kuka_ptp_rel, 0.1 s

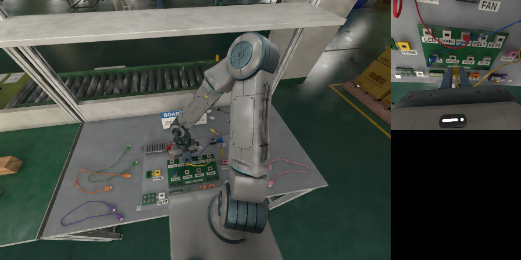R joints 17 40 46 135 138 -38 54, 328 127 114, -24 -5 -97, 18 -98 1, 16. Torso joints 598. Base. Camera -3 138 802, 60 -10 -79, -16 -99 0

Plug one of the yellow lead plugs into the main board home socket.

PTP_REL {A1 -0.33, A2 3.54, A3 -0.88, A4 -2.27, A5 1.46, A6 -1.75, A7 -0.24}
GRIP(0.4)
